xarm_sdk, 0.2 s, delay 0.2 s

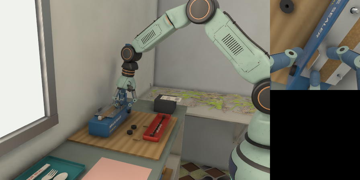R 558 -91 101, 15 2 -99, 99 4 16, 42, tips 0 -29 146, 25 14 146, -25 14 147. Base. Camera 171 836 456, 32 -91 -27, -94 -34 3
arm.set_servo_cartesian([558.3, -91.1, 101.4, 171.1, -0.9, 92.5])
arm.set_gripper_position(249)
arm.move_thumb(0.0, -29.1, 146.5)
arm.move_index(25.0, 14.5, 146.3)
arm.move_middle(-24.6, 14.1, 146.6)
base.move(0.0, 0.0, 0.0)

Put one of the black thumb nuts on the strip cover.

arm.set_servo_cartesian([538.2, -66.2, 140.9, 169.4, 2.2, 103.2])
arm.move_thumb(0.0, -29.6, 146.9)
arm.move_index(25.1, 14.7, 146.8)
arm.move_middle(-24.8, 14.3, 147.0)
base.move(0.0, 0.2, 0.0)
